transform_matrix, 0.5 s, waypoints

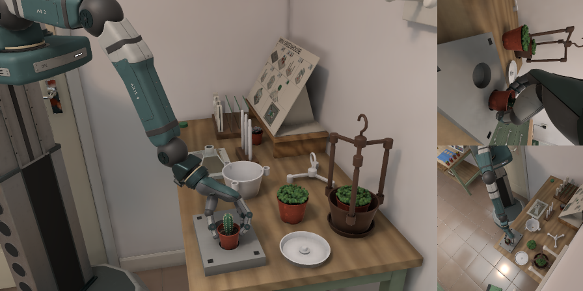R 720 -117 62, 33 -54 -77, 85 52 0, 45, tips 16 16 124, 21 76 125, 4 76 125. Base. Camera 1016 -799 652, -37 82 -43, 92 39 -5
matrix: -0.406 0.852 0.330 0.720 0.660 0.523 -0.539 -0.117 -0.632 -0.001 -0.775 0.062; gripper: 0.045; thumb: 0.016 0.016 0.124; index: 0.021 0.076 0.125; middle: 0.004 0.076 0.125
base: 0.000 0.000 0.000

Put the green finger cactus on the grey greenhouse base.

matrix: -0.406 0.851 0.333 0.720 0.660 0.525 -0.538 -0.116 -0.632 0.001 -0.775 0.049; gripper: 0.030; thumb: 0.016 0.026 0.123; index: 0.021 0.069 0.124; middle: 0.004 0.072 0.124
